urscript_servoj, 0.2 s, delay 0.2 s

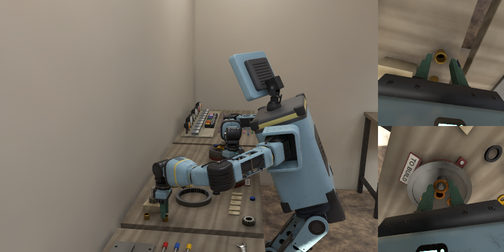R joints 102 24 -89 132 81 -94 141, 300 -61 80, 0 -1 -100, 56 83 0, 32. L joints 103 61 -90 91 -95 82 -144, 512 405 39, -1 0 -100, -10 99 0, 40. Torso joints 441. Base. Camera -34 1794 831, 29 -92 -26, -96 -29 -1
servoj([1.7820, 0.4232, -1.5472, 2.3054, 1.4144, -1.6484, 2.4633]) # right
rq_move(182) # right
servoj([1.7930, 1.0729, -1.5704, 1.5862, -1.6521, 1.4262, -2.5204]) # left
rq_move(162) # left
set_torso([0.441])
set_base([0.000, 0.000, 0.0000])

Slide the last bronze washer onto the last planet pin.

servoj([1.7625, 0.4255, -1.5678, 2.3014, 1.3820, -1.6380, 2.4580]) # right
rq_move(253) # right
servoj([1.7824, 1.0708, -1.5729, 1.5826, -1.6570, 1.4143, -2.5213]) # left
set_base([0.000, 0.000, 0.0003])
